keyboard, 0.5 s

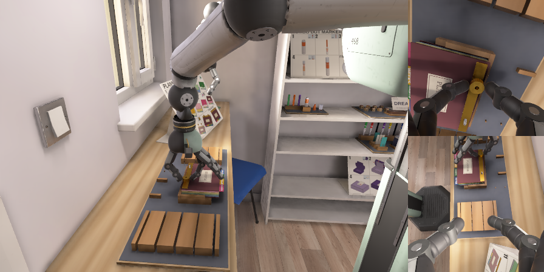R -5 192 889, -5 82 -58, -100 -1 7, 31, tips 0 -25 145, 23 100 132, 0 24 147, -23 102 129. L -51 381 614, 0 100 0, -100 1 -10, 20, tips 0 21 144, 23 -97 134, 0 -17 146, -23 -98 133. Base. Camera 455, 0 38 92, 100 0 0

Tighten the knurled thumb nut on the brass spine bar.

L> a1 w1 q25 x4 thumb 0 -2 1 index 0 -5 -4 middle 0 2 1 ring 0 -5 -4
